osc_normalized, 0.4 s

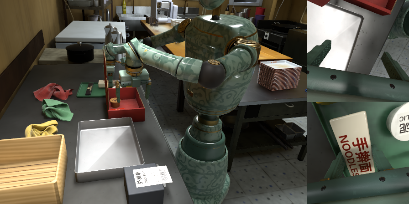R 485 -388 37, 0 0 -100, 26 97 0, 56. L 515 159 193, -1 -14 -99, -100 6 0, 110. Base. Camera 788 1012 637, -35 -82 -46, -93 37 4

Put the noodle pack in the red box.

[-0.007, 0.109, 0.461, 0.008, -0.002, -0.098, 0.06, 0.000, 0.000, 0.000, 0.000, 0.000, 0.000, -1.00, 0.000, 0.000, 0.000]
